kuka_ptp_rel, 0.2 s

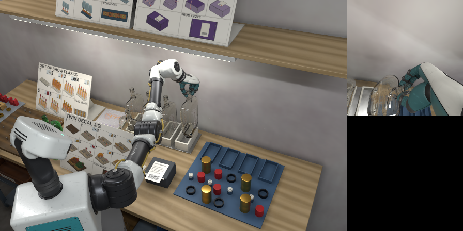R joints 72 23 40 -18 -85 41, 620 -552 339, -1 0 -100, 44 -90 0, 17, tips 15 29 124, 24 62 125, 6 60 125, -10 42 56, -22 42 51. Torso joints 384. Base. Camera -670 -276 1328, 75 -11 -65, -21 -97 -8

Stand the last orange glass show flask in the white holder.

PTP_REL {A1 1.51, A2 -1.49, A3 -2.73, A4 -1.48, A5 1.00, A6 1.21}
GRIP(1.8)
